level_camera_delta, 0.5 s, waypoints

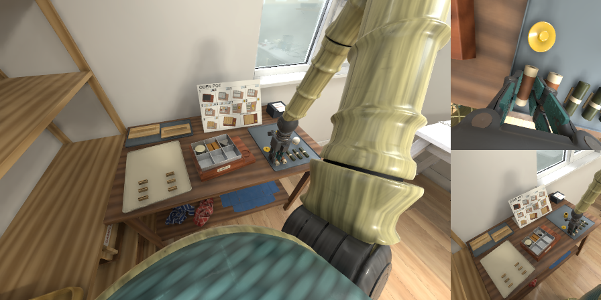R 272 621 547, -1 100 0, 96 0 29, 23. Head -33 46. Camera 652, 0 72 70, 100 0 0

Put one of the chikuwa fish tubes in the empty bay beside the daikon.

R499474499500500500496 E501500
